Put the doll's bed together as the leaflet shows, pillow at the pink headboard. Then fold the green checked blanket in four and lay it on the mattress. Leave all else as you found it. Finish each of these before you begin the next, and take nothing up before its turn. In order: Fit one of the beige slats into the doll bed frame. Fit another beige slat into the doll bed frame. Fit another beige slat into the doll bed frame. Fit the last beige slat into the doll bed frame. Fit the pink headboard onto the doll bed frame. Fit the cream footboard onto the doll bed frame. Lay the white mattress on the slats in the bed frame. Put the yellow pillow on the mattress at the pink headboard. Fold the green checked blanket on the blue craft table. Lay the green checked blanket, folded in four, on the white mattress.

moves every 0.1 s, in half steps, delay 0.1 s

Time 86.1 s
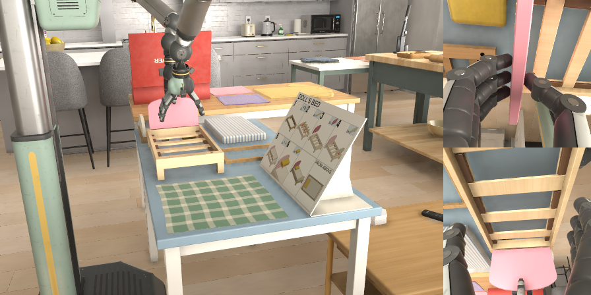C518 R459580618494597525403500477126t500425645i523574647m500574647r477574647e485474539 L444577685499600499524500403013t500516644i523485646m500485647r477485646e404466734

R512498438 L488448503500492500500t500512500i500490500m500489499r500490500
R512498438 L478460510500482500500t500510500i500491500m500490500r500491500
R513500440 L469478518500472500500i500494500m500495500
R513500440 L462492523500466500500m500498500
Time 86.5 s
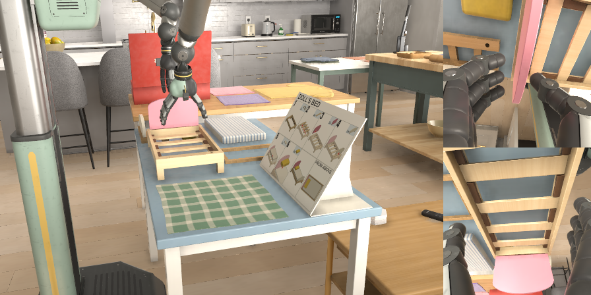C518 R462580606494597525403500477126t500425645i523574647m500574647r477574647e485472528 L441569687499600499533499406033t500526644i523476646m500475646r477476646e399463736

R512498438 L457500525500462500500
R512498438 L458502525500462500500
R512500438e487484445 L459506522500462500500
R514500437 L459512522500462500500
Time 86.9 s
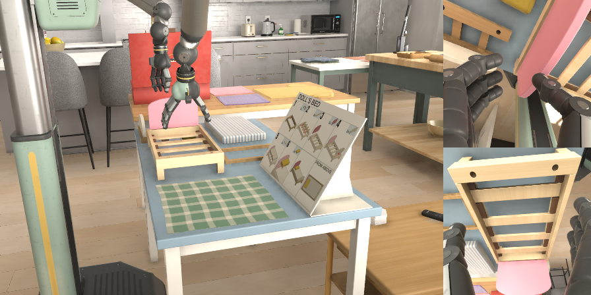C518 R465580593494597525403500477126t500425645i523574647m500574647r477574647e482470515 L432569693500600499558499419036t500528644i523474646m500474646r477475646e387463739

R515500439 L458518525502464499500
R513500440 L459522526502464499500
R512498438 L458526525500462500500
R512498438e467504440 L458526525499462498500
